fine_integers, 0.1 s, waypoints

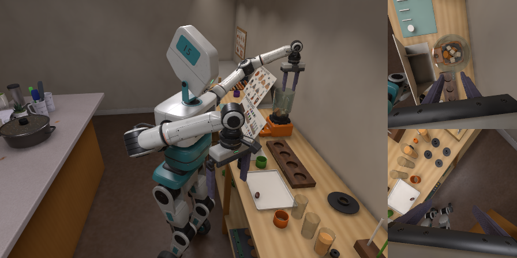R 430 -360 361, 0 0 -100, -42 -91 0, 128. L 406 600 361, 1 0 -100, 83 56 1, 51. Base. Camera 651 -913 932, -46 73 -51, 85 52 -2
43010,-35990,36095,30643,-6741,17,12800,40579,60048,36059,14683,27730,66,5148,0,0,0

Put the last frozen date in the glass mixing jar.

42996,-35965,36093,30725,-6754,32,12800,43740,52997,36621,14291,27956,-30,4848,-17,2,2
